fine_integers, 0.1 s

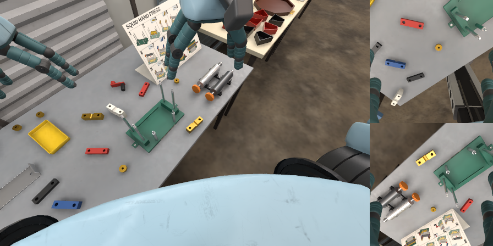R 335 -96 416, 0 0 -100, 0 100 0, 112, tips 19 -66 131, 19 66 131, -19 66 131, -19 -66 131. L 385 241 385, 0 0 -100, 0 -100 0, 112, tips 19 66 131, 19 -66 131, -19 -66 131, -19 66 131. Base. Camera 116 -13 599, 46 -10 -88, -21 -98 0
33521,-9553,41625,-2,-31389,2,11170,1857,-6584,13116,1857,6568,13122,-1857,6568,13122,-1857,-6568,13122,38514,24139,38536,31407,16,-40,11170,1857,6611,13104,1857,-6608,13104,-1857,-6607,13104,-1857,6615,13101,0,0,0

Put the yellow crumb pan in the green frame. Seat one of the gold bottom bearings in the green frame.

33635,-9614,40904,-550,-31429,-44,11170,1857,-6583,13117,1857,6567,13123,-1857,6567,13123,-1857,-6567,13123,38689,24621,38050,31401,152,-49,11170,1857,6611,13104,1857,-6608,13104,-1857,-6608,13104,-1857,6615,13101,1,-2,2
